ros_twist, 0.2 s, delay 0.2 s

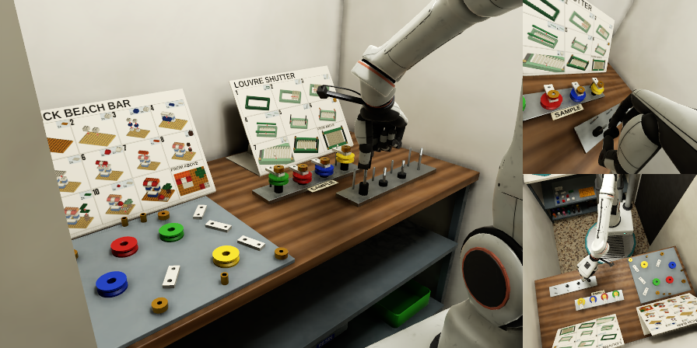R 559 -181 929, 1 0 -100, 64 -77 0, 7, tips 25 46 154, 25 86 156, 9 64 89, -15 61 79, -31 60 72. Base. Camera -155 471 1330, 81 -41 -41, -45 -89 -1

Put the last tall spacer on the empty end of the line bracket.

twist: {linear: {x: 0.058, y: -0.230, z: -0.001}, angular: {x: -0.02, y: 0.00, z: -0.15}}
gripper: {position: 0.000}
thumb: {thumb_x: 0.000, thumb_y: 0.000, thumb_z: 0.000}
index: {index_x: 0.000, index_y: 0.000, index_z: 0.000}
middle: {middle_x: 0.000, middle_y: 0.000, middle_z: 0.000}
ring: {ring_x: 0.000, ring_y: 0.000, ring_z: 0.000}
little: {little_x: 0.000, little_y: 0.000, little_z: 0.000}
cmd_vel: {linear: {x: 0.000, y: 0.000}, angular: {z: 0.00}}
